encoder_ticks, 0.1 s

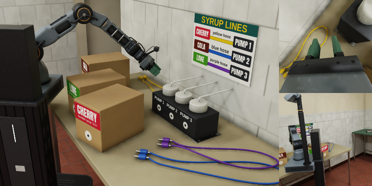R joints 64 51 82 -82 23 -76, 286 -618 177, -6 -74 -67, -100 8 0, 36. Torso joints 579. Base. Camera -1385 -701 751, 92 10 -39, 11 -99 0
2772,2633,2983,1109,2305,1181,36,579,0,0,2048

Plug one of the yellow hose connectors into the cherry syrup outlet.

2775,2743,2860,1122,2294,1161,36,579,0,0,2048
